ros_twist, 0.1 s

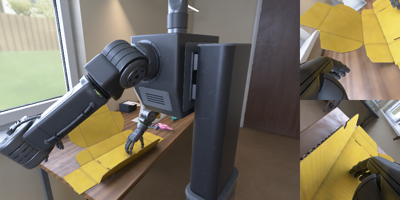R 341 -70 14, 6 1 -100, 9 100 1, 80, tips 13 -7 104, 18 85 105, 3 85 106, -11 86 102, -23 84 88. L 527 274 88, 0 0 -100, -47 88 0, 81, tips 13 10 103, 17 -89 104, 3 -90 105, -10 -91 102, -23 -88 86. Base. Camera -269 504 552, 63 -72 -29, -75 -66 -1

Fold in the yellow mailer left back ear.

right_twist: {linear: {x: -0.003, y: 0.003, z: -0.024}, angular: {x: 0.00, y: 0.00, z: 0.00}}
right_gripper: {position: 0.080}
right_thumb: {thumb_x: 0.000, thumb_y: 0.000, thumb_z: 0.000}
right_index: {index_x: 0.000, index_y: 0.000, index_z: 0.000}
right_middle: {middle_x: 0.000, middle_y: 0.000, middle_z: 0.000}
right_ring: {ring_x: 0.000, ring_y: 0.000, ring_z: 0.000}
right_little: {little_x: 0.000, little_y: 0.000, little_z: 0.000}
left_twist: {linear: {x: -0.016, y: -0.064, z: -0.126}, angular: {x: -0.21, y: 0.44, z: -0.18}}
left_gripper: {position: 0.081}
left_thumb: {thumb_x: 0.000, thumb_y: -0.031, thumb_z: 0.007}
left_index: {index_x: 0.001, index_y: 0.031, index_z: 0.010}
left_middle: {middle_x: 0.001, middle_y: 0.033, middle_z: -0.005}
left_ring: {ring_x: -0.001, ring_y: 0.039, ring_z: 0.000}
left_little: {little_x: 0.001, little_y: 0.026, little_z: 0.016}
cmd_vel: {linear: {x: 0.000, y: 0.000}, angular: {z: 0.00}}
